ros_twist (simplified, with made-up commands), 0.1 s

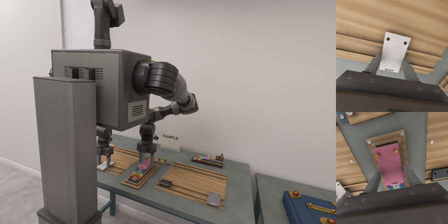R 350 -43 914, 0 0 -100, 6 -100 0, 63. L 252 199 873, 0 0 -100, 6 -100 0, 57. Base. Camera -495 -549 1437, 89 41 -21, 43 -90 7

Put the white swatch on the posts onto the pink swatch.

right_twist: {linear: {x: 0.000, y: 0.000, z: 0.000}, angular: {x: 0.00, y: 0.00, z: 0.00}}
right_gripper: {position: 0.068}
left_twist: {linear: {x: 0.000, y: 0.000, z: 0.000}, angular: {x: 0.00, y: 0.00, z: 0.00}}
left_gripper: {position: 0.047}
cmd_vel: {linear: {x: 0.000, y: 0.000}, angular: {z: 0.00}}
